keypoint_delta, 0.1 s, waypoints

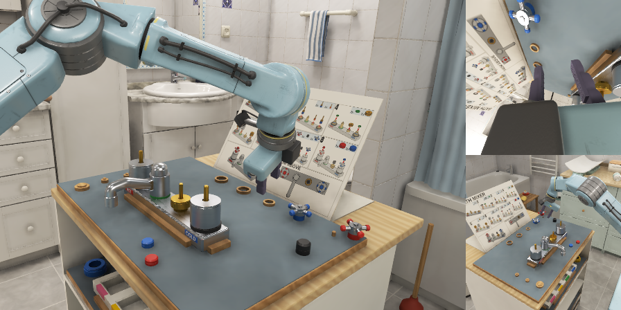R 91 250 672, 7 90 43, -57 39 -72, 40. Base. Camera 1179, 1 30 95, 100 -4 0

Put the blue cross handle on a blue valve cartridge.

R521511541496523466520508446 B501500500
